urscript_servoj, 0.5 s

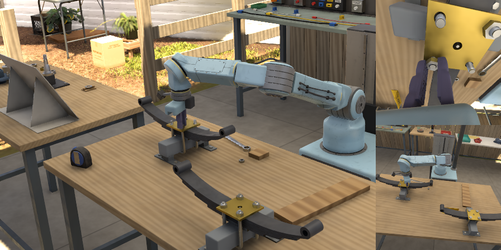R joints -8 64 -85 79 28 109 143, 571 -283 128, 0 0 -100, -93 -38 0, 16. Torso joints 474. Camera 1645 1115 824, -57 -73 -37, -77 64 -7
servoj([-0.1320, 1.1112, -1.4753, 1.3732, 0.4876, 1.9106, 2.4887])
rq_move(199)
set_torso([0.474])

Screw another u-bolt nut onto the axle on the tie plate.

servoj([-0.1306, 1.1017, -1.4606, 1.3735, 0.4821, 1.8956, 2.4476])
rq_move(146)
